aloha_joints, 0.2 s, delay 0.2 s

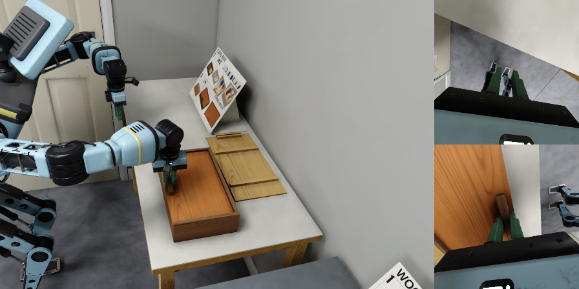R joints 136 41 -108 70 -77 86 118, 626 -338 92, 0 1 -100, -100 2 0, 16. L joints 137 24 -94 99 105 -91 -96, 489 72 137, -1 0 -100, 16 -99 0, 22. Torso joints 342. Base. Camera 459 -1254 920, 28 77 -58, 95 -29 7
[2.390, 0.416, -1.640, 1.721, 1.829, -1.580, -1.684, 0.20, 2.373, 0.720, -1.877, 1.217, -1.341, 1.505, 2.052, 0.14, 0.342, 0.000, 0.000, 0.000]

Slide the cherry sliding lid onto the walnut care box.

[2.390, 0.415, -1.640, 1.718, 1.829, -1.580, -1.686, 0.20, 2.368, 0.713, -1.877, 1.204, -1.345, 1.500, 2.045, 0.00, 0.342, 0.000, 0.000, 0.000]
